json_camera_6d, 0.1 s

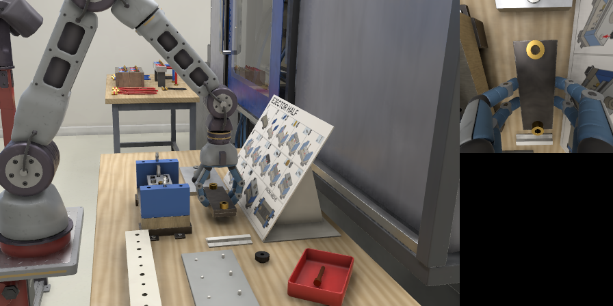R -30 115 1266, -2 96 28, 97 -4 22, 51, tips 18 -33 146, 18 34 146, -18 34 146, -18 -33 146. Base. Camera 1353, 2 -96 -28
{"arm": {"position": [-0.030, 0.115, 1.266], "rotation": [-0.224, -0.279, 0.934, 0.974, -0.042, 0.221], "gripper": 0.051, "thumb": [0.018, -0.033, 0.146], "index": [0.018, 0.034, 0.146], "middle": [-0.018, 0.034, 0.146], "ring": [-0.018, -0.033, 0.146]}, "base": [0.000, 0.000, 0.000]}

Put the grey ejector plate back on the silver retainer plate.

{"arm": {"position": [-0.030, 0.095, 1.259], "rotation": [-0.224, -0.279, 0.934, 0.974, -0.042, 0.221], "gripper": 0.037, "thumb": [0.018, -0.005, 0.137], "index": [0.018, -0.006, 0.131], "middle": [-0.018, -0.006, 0.131], "ring": [-0.018, 0.007, 0.130]}, "base": [0.000, 0.000, 0.000]}
